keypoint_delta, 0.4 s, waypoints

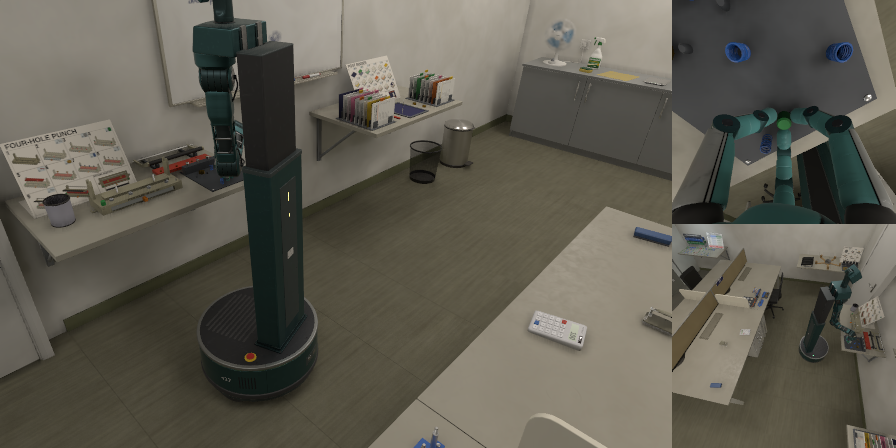R -470 931 1942, 0 100 0, 94 0 -34, 21, tips 0 -19 153, 16 9 153, -16 9 152. Base. Camera 950, 1 52 86, 100 -2 0

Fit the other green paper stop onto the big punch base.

R500500500519500494481500508t500504500i497498500m505496500 B500500500
